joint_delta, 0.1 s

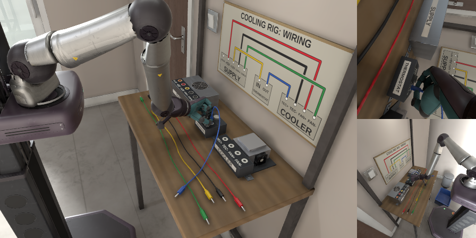R joints 23 69 26 111 -16 -55 -96, 611 31 59, 78 -39 -50, 45 89 0, 1, tips 16 35 105, 18 57 108, 6 45 63, -10 43 56, -22 42 51. Torso joints 815. Base. Camera 269 -743 660, 20 79 -58, 97 -25 0

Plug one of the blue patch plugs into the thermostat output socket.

R499495500504503501500499t504516491i504483489m500500500r500499500l501500500
